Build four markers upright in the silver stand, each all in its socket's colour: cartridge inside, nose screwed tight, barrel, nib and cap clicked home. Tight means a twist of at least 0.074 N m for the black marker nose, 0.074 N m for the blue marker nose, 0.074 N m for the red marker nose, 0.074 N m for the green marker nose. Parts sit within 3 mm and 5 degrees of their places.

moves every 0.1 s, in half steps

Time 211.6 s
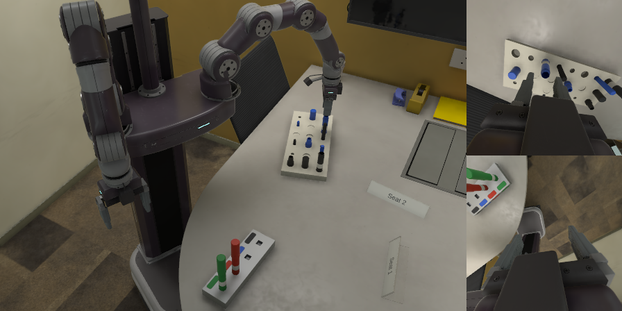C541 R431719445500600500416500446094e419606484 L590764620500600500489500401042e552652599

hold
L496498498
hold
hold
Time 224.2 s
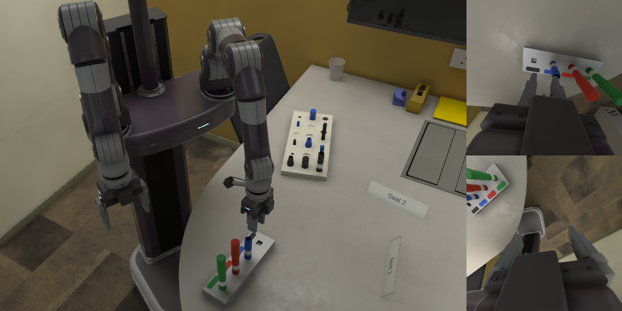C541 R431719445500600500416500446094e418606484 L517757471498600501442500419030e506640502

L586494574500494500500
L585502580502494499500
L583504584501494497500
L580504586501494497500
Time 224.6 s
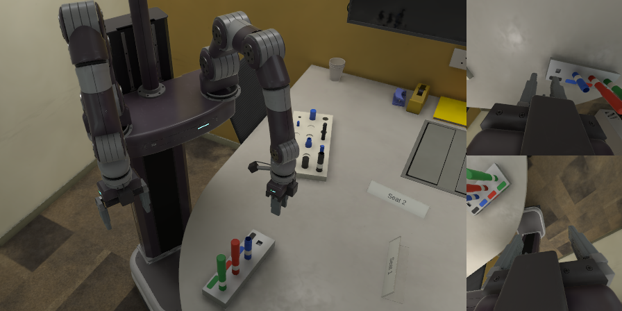C541 R431719444500600500416500446094e418606484 L534758487498600500445499416030e519637511

L575504587501494497500
L573506591502494499500
L571504595502494499500
L568504597502494499500
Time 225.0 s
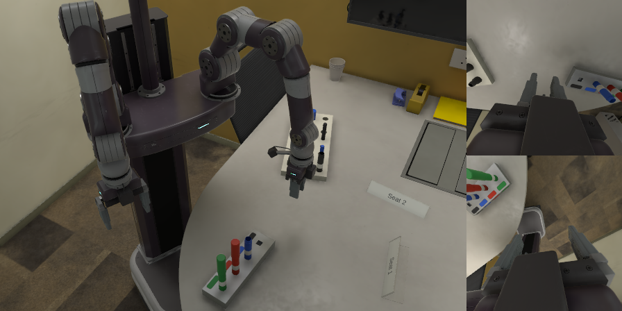C541 R431719445500600500416500446094e418606484 L550759506498600500449499414030e531636522

L566506598501494497500
L561506598501494497500
L556504602502494499500
L553504604502494499500
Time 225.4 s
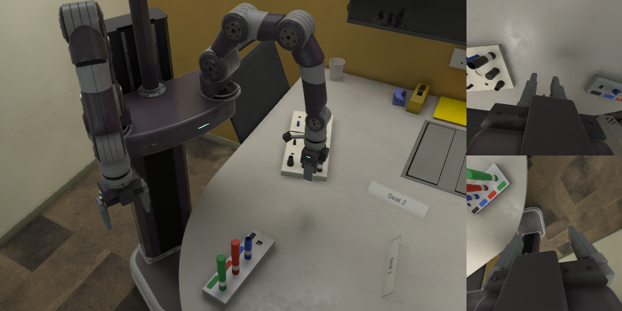C541 R431719445500600500416500446094e418606484 L562760526498600500453499412030e541637535

L552504605502494499500
L548504607502494499500
L545504610503494498500
L540504610502494496500
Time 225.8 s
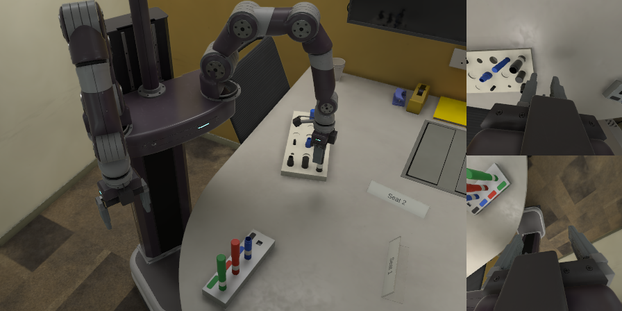C541 R431719445500600500416500446094e419606484 L572761548499600500457499410030e548638551

L538504610501494497500
L532506609502494499500
L526510596
L519516579
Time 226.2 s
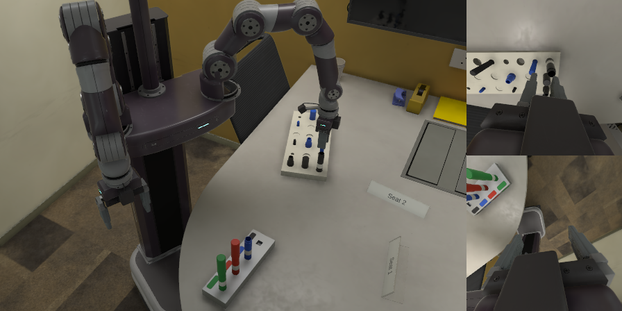C541 R431719445500600500416500446094e419606484 L579763569499600499460499409030e552641566

L510518551
L503516527
L501510512
hold
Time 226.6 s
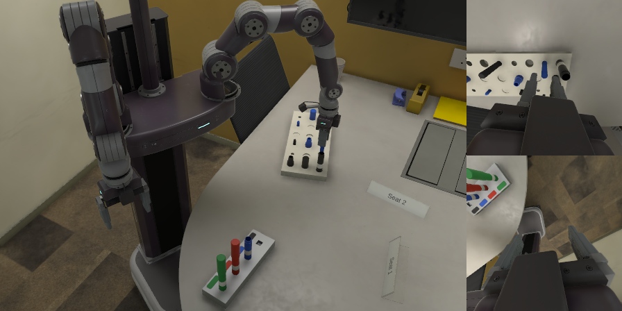C541 R432719445500600500416500446094e419606484 L580766574499600500460500409030e554644571

hold
hold
hold
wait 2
L496498498
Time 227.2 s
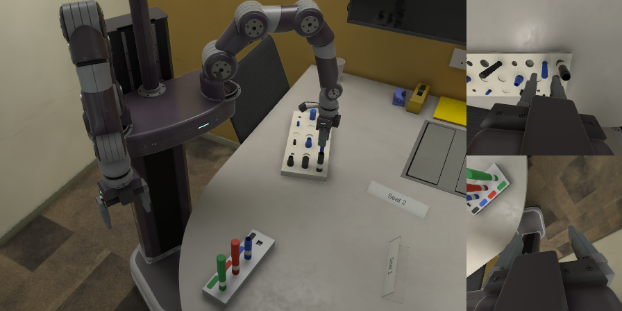C541 R431719445500600500416500446094e419606484 L580766574499600500460500409030e554644571

hold
hold
hold
L497504499
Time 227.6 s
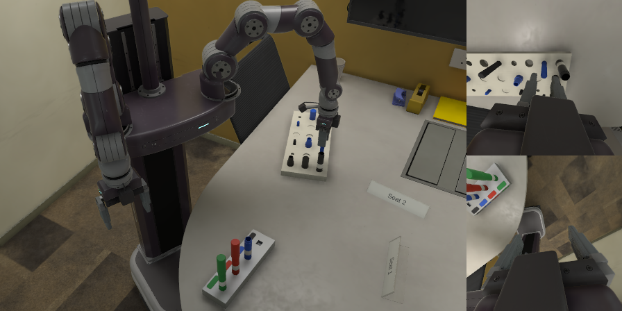C541 R431719445500600500416500446094e419606484 L580766574500600500460500409030e554644571

L497510499
L497518499
L496524501
L496522501
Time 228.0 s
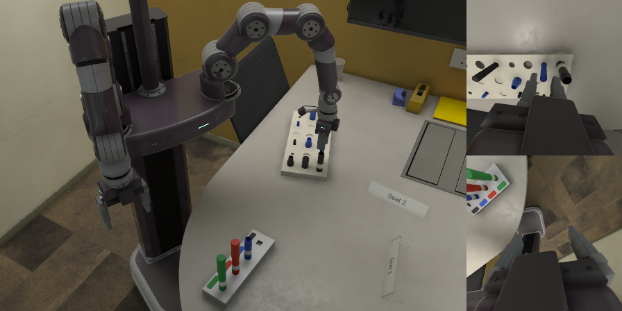C541 R431719445500600500416500446094e419606484 L580770574499600500460500409030e555648571

L497514499
hold
L497500499
L498498501500500500470
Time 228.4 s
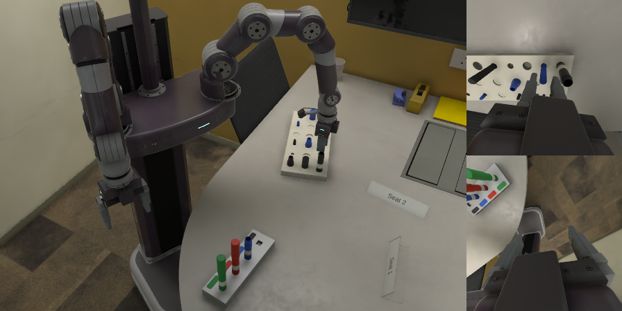C541 R431719445500600500416500446094e419606484 L579772574499600500460500409029e555649571

hold
hold
hold
L497498499
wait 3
L498488501
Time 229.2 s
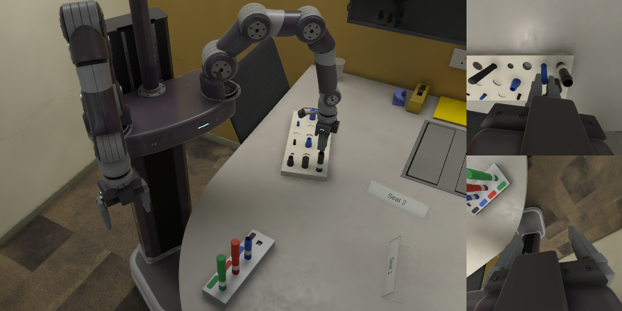C541 R431719445500600500416500446094e419606484 L580772574499600500460500409013e556650571

L498476501
L497462499
L497450499
L497432495
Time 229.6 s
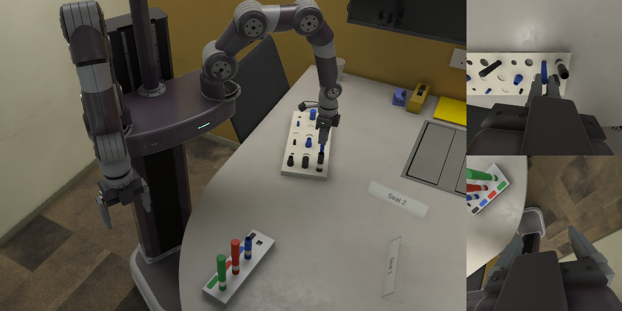C541 R432719445500600500416500446094e419606484 L580763573500600500460500409013e553643571

L496416491500502500500
L492404477500506500500
L488402460500508500500
L480422434498510501500
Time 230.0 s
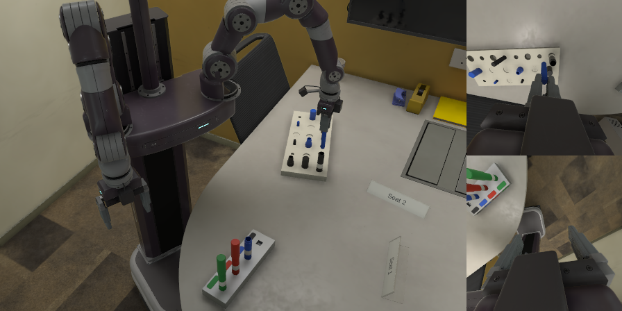C541 R431719445499600500416500446094e419606484 L578744567501600501456501410013e544628567

L472446412498510501500
L468472399498512501500
L463488392498512501500
L458496391498512501500
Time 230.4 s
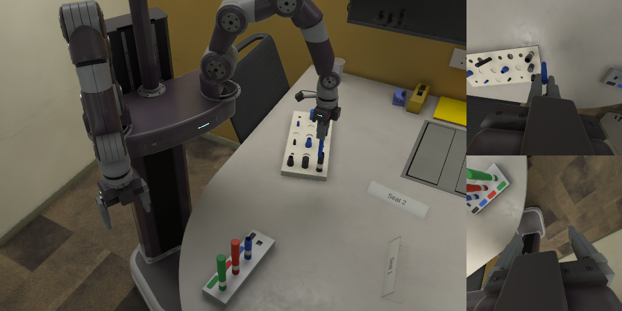C541 R431719445499600500416500446094e419606484 L571739546500600501449501414013e537622555

L455496393498512501500
L450496396498510501500
L447496396497510499500
L444496398497512499500
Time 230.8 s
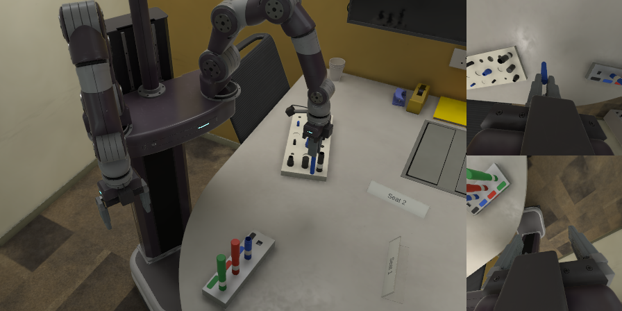C541 R431719445500600500416500446094e419606484 L561738524501600501442502419013e531621542

L440498400497512502500
L437498403497512502500
L434498405498512501500
L430496407498512501500
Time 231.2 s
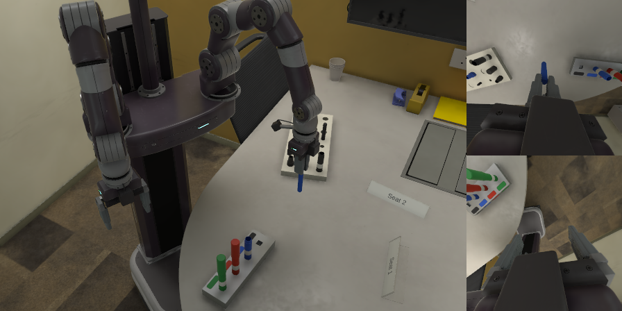C541 R431719445500600500416500446094e419606484 L548738505501600501435502424013e524621531

L427496409498510501500
L424496412498510501500
L422496413497512502500
L419498415497512502500
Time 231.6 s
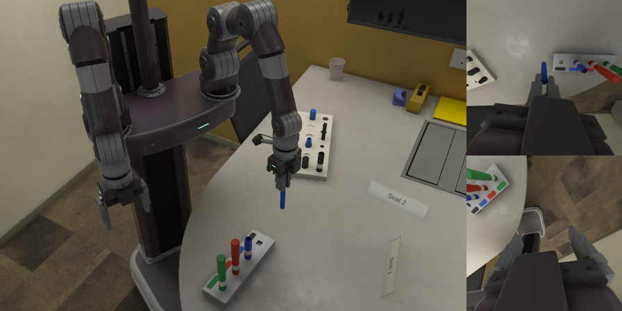C541 R431719445500600500416500446094e419606484 L532737486501600501429501429013e514622521

L416498419498512501500
L414498423498510501500
L415500427498508501500
L424504438
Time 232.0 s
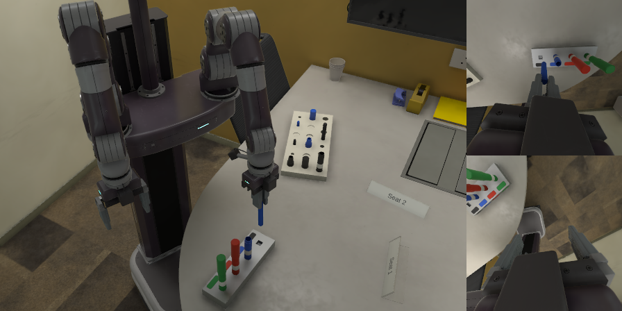C541 R431719444500600500416500446094e419606484 L515737470502600501425502434013e504625512

L437510453
L458516470
L477516484
L491510494
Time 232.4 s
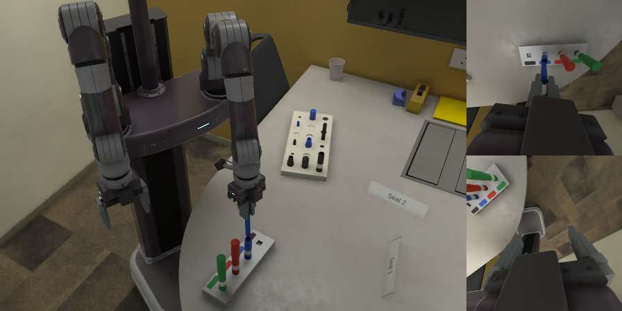C541 R431719444500600500416500446094e419606484 L508740464501600500425501434013e499629507

hold
hold
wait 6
L502498503
hold
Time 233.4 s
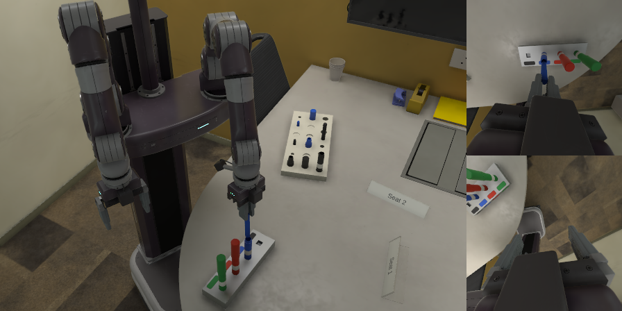C541 R431719444500600500416500446094e419606484 L508741464501600500425501434013e499629507

L501500504
hold
hold
L501498502
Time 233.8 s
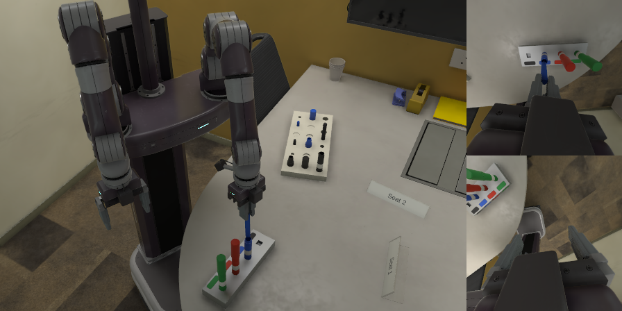C541 R431719444500600500416500446094e419606484 L508741465501600500425501434013e499629507

L503502501499502503500
L506504501499502506500
L506508501
L503510501
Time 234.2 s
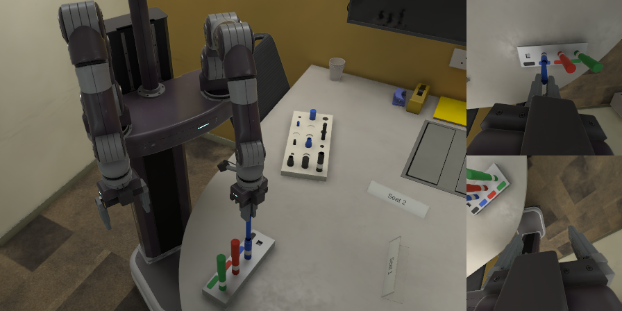C541 R431719444500600500416500446094e419606484 L509742464498600500424499435013e501630506

L501510502
L501508502
L499510503
L499510503
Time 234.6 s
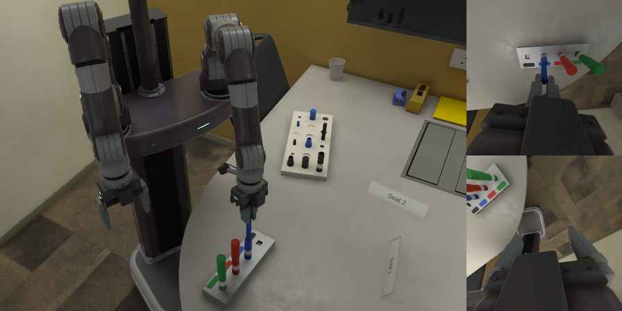C541 R431719444500600500416500446094e418606484 L509745464498600500424499435013e501632505

L499506503
hold
hold
L499508503
L499520503
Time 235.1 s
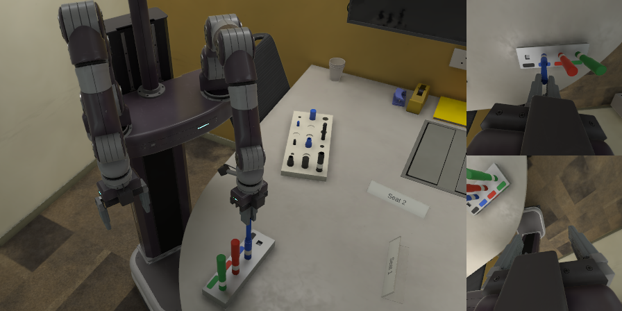C541 R431719445500600500416500446094e418606484 L509746464498600500424499435013e501633505

L499536503
L499546503
L499554506
L499554506
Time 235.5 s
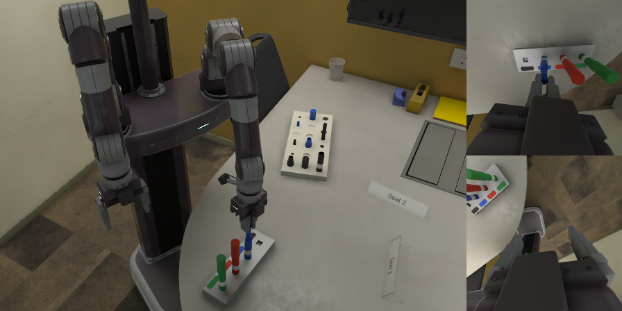C541 R431719444500600500416500446094e418606484 L509755464498600500424499435013e502640501

L498548504
L499540503
L501528504
L501516504
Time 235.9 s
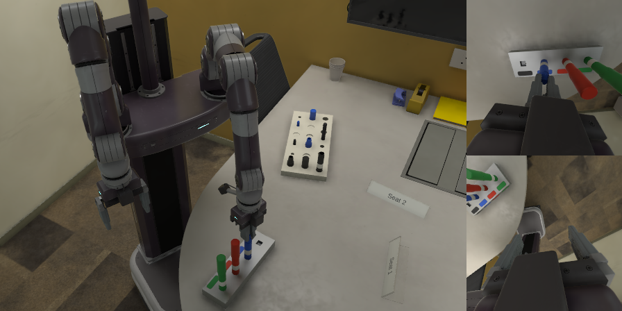C541 R431719444500600500416500446094e418606484 L508764465498600500424498435013e503646498

L499506503
hold
hold
L499500503501500502500
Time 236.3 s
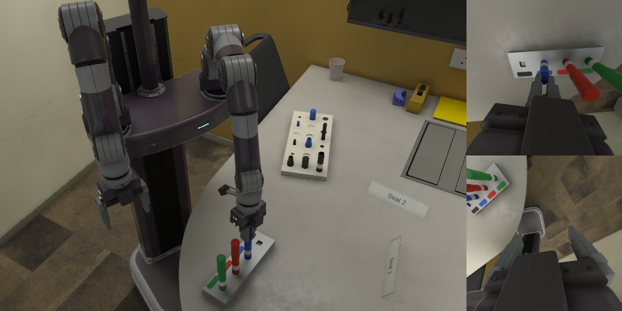C541 R431719445500600500416500446094e419606484 L508765465499600500424499435013e503647498

hold
hold
L499498503500500500500
hold
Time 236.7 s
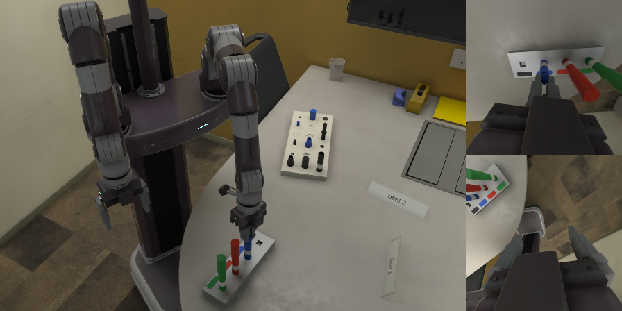C541 R431719444500600500416500446094e419606484 L508765465498600500424499435013e503647498

hold
hold
L501498502500500500517
hold
hold
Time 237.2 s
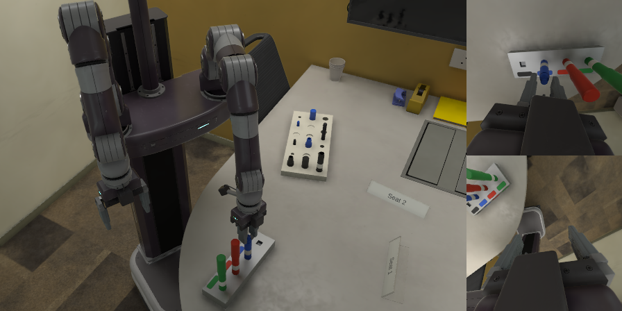C541 R431719444500600500416500446094e418606484 L509765465498600500424499435030e503647498

hold
L499498503500500500507
L499490503500498500500
L501482504500494500500
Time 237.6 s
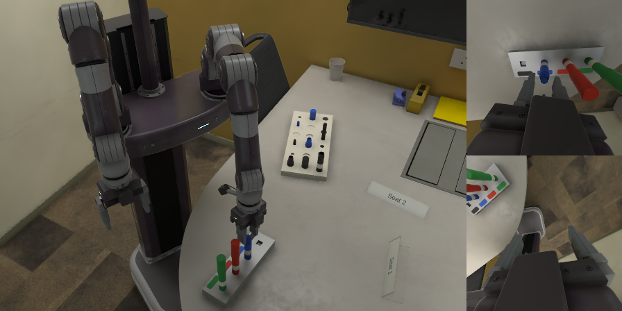C541 R431719444500600500416500446094e419606484 L509764465498600500425499434037e503647498

L516470513500490500500
L535462527501488502500
L561470544501488502500
L580486562500488500500
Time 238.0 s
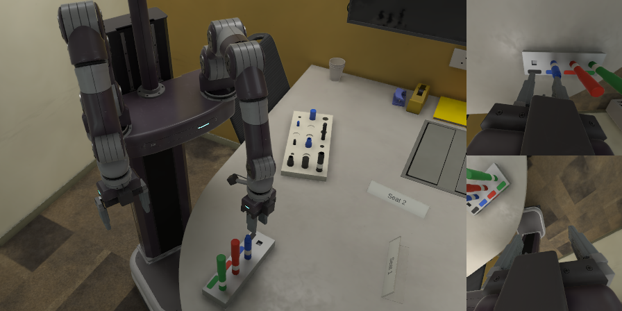C541 R431719444500600500416500446094e418606484 L518758471498600500431498428037e507641503

L588498573502486499500
L589502578502486499500
L585504580501488497500
L583506584501488497500
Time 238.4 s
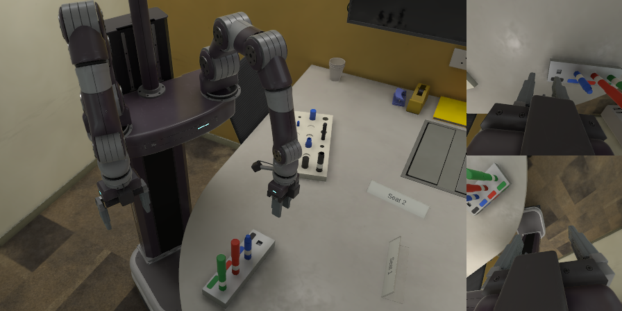C541 R431719444500600500416500446094e418606484 L536759487498600500438498422037e520638511

L578508590502486499500
L574506592502486499500
L569506596502486499500
L566506598503488498500
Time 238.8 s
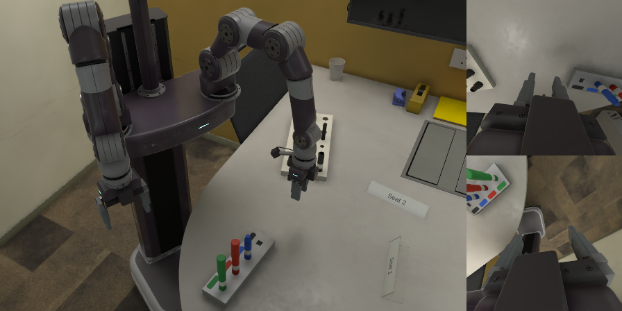C541 R431719445500600500416500446094e418606484 L551760506497600500446498416037e533638522

L561506601502488496500
L556506605501486497500
L549506609502486499500
L545506610502486499500
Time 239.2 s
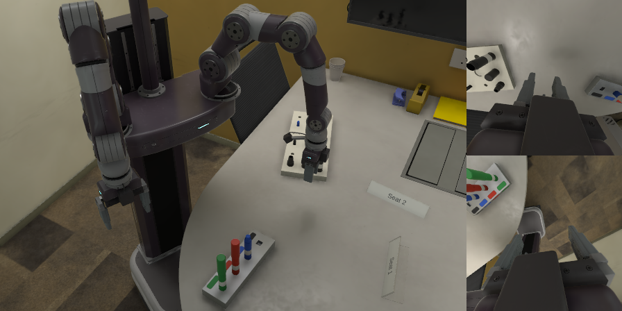C541 R431719445500600500416500446094e418606484 L563762527498600499454499411037e542638536

L538506610503488498500
L533506613503488498500
L528506616502486499500
L522506615502486499500
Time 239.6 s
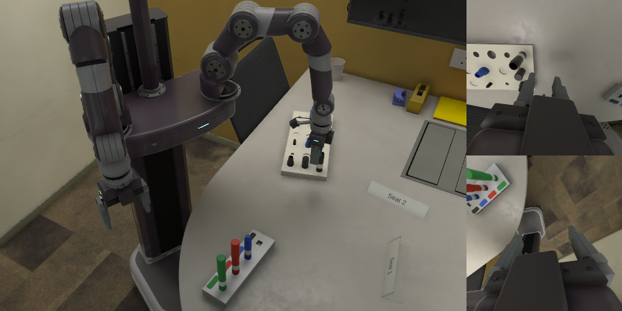C541 R431719445500600500416500446094e419606484 L570763550499600499463499407037e549639552

L516506617502486499500
L510506619503488498500
L506506619503488498500
L502506617502488499500
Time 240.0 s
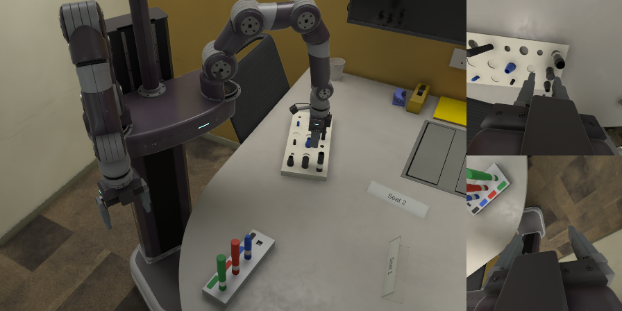C541 R431719445500600500416500446094e419606484 L572765574499600499472499404037e551641570

L496512616502486499500
L494522613503486501500
L493536589503486501500
L492550563502488499500
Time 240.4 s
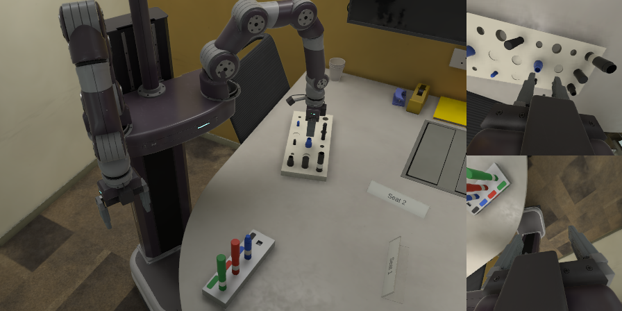C541 R431719445500600500416500446094e419606484 L571771595499600499482499402037e550646586

L495546535503490498500
L496534515502492499500
L498518504
L497506499502498499500
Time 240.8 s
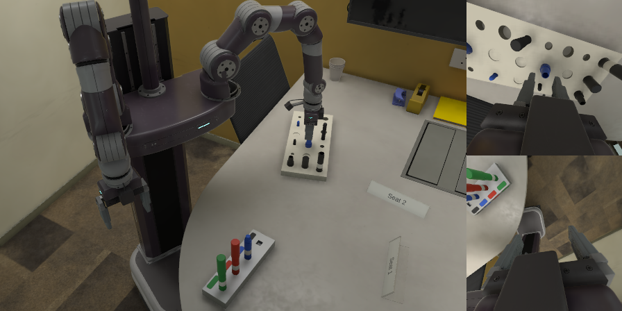C541 R431719445500600500416500446094e419606484 L571777598500600500486500401037e552653590

hold
hold
hold
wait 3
L496496498
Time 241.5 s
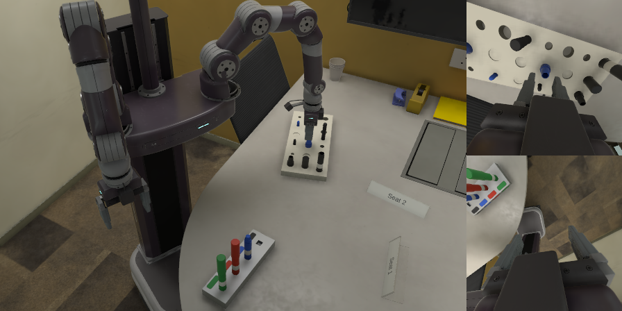C541 R431719445500600500416500446094e419606484 L571777598500600500487500401037e552653590

hold
L499498498
hold
hold
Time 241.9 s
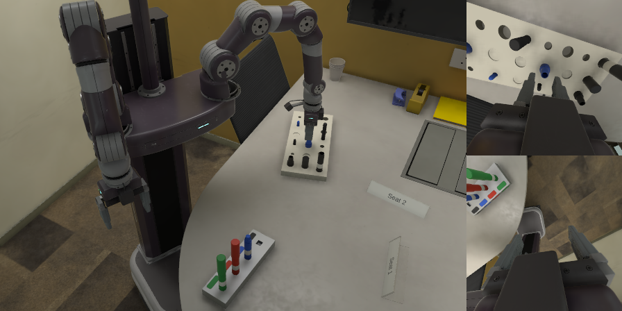C541 R431719445500600500416500446094e419606484 L571777598500600500487500401037e552653590

L500504500
L503512498
L505522497498500501500
L502532496
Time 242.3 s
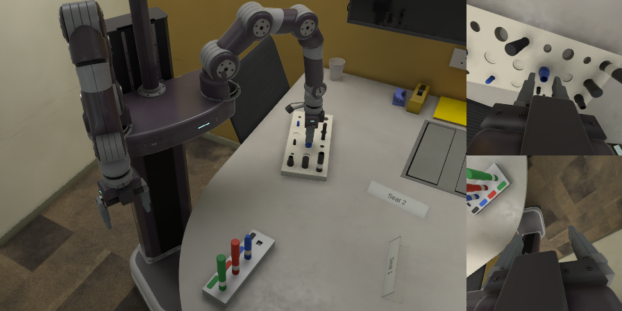C541 R431719445500600500416500446094e419606484 L572781597499600500487500401037e553656590

L499530498
L497520499
L498510501
hold
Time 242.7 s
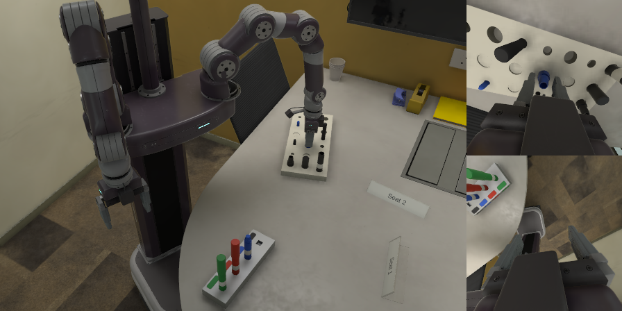C541 R431719445500600500416500446094e419606484 L572785597499600500487499401037e554661590

hold
L497496499500500500463
hold
hold
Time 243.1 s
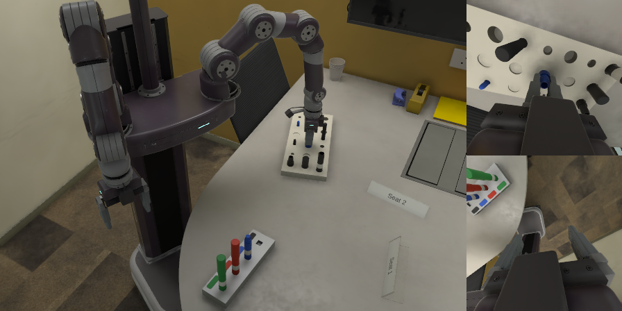C541 R431719445500600500416500446094e419606484 L572785597499600500487499401018e554661590

hold
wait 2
L499488498500494500500
L499476498500488500500
L498454497500482500500
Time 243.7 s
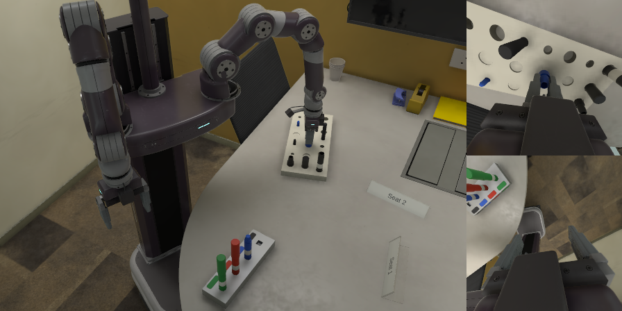C541 R432719445500600500416500446094e419606484 L572783597499600500491500400018e553659590

L499434491500476500500
L500418476500472500500
L502412453500472500500
L503428426500472500500
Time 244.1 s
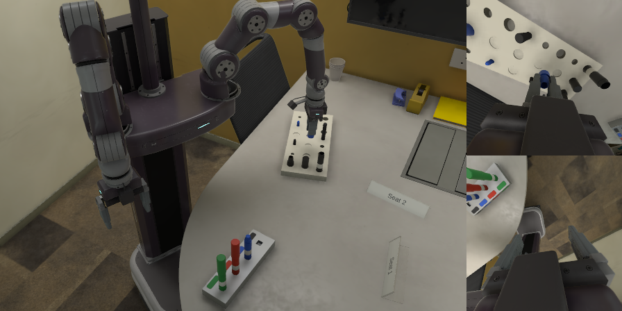C541 R431719445500600500416500446094e419606484 L572767592500600500510500400018e550644585

L504450406498472501500
L501472393498472501500
L496486387498472501500
L492492385497472499500
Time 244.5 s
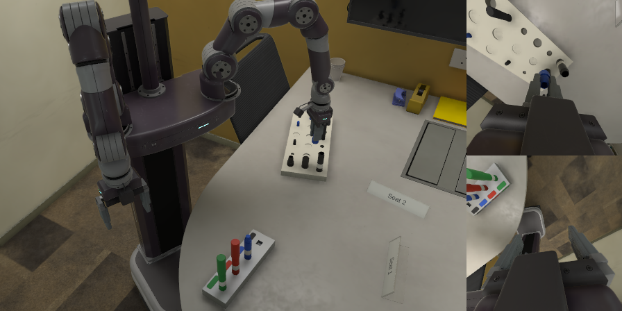C541 R431719445499600500416500446094e419606484 L572760571499600501530501405018e549637569

L488492385497474499500
L482492387497474499500
L477492387497472499500
L473492388498472501500
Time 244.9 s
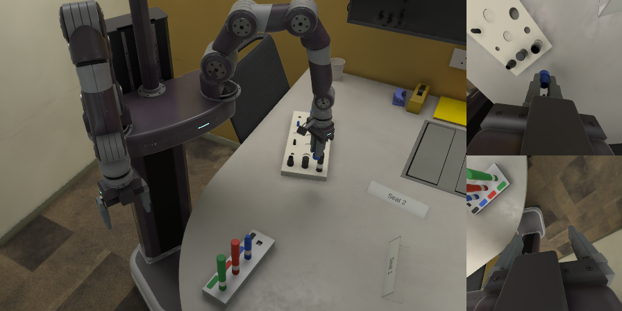C541 R431719445499600500416500446094e419606484 L569759548500600501548501412018e547636552

L468490389498472501500
L461492391497472499500
L457492394497472499500
L452492397498474501500
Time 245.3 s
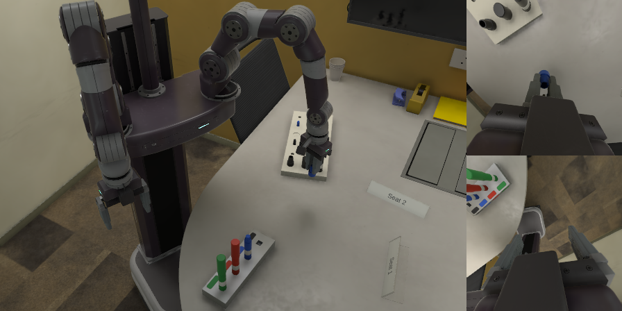C541 R431719445499600500416500446094e419606484 L562757525500600501565500424018e541635536

L448490398498474501500
L442492399497472499500
L438492404497472499500
L433492408498472501500
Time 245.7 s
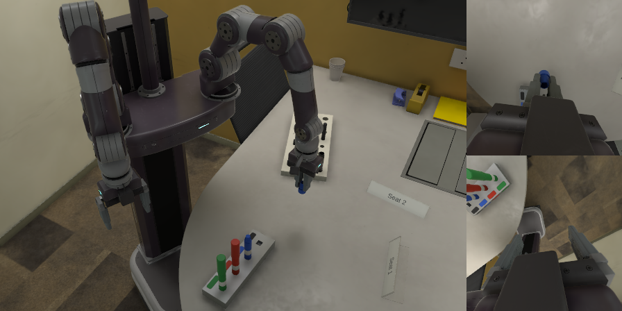C541 R431719445500600500416500446094e419606484 L551756505501600501579500438018e531634523

L428492411497472502500
L425492413497472502500
L421492415498472501500
L418492420498472501500
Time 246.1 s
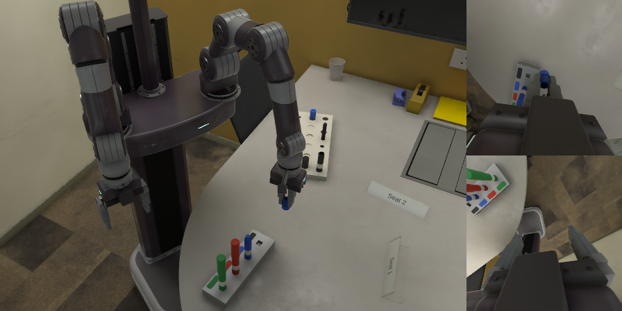C541 R431719445500600500416500446094e419606484 L536754486501600501590500456018e520635513

L414494423498472501500
L414494426498474501500
L414496433498472501500
L422500444498472501500
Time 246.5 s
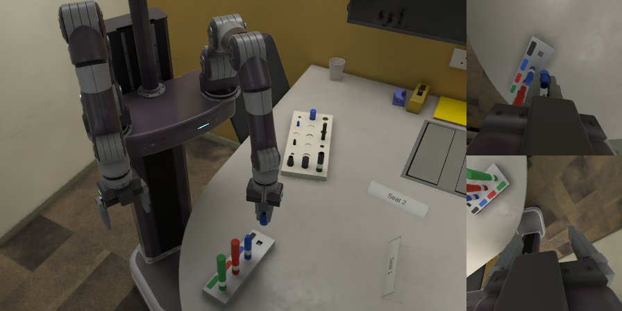C541 R431719444500600500416500446094e419606484 L518753471501600501597499475018e507636505

L435506457498474501500
L457512471498478501500
L477514484498484501500
L492510496498492501500
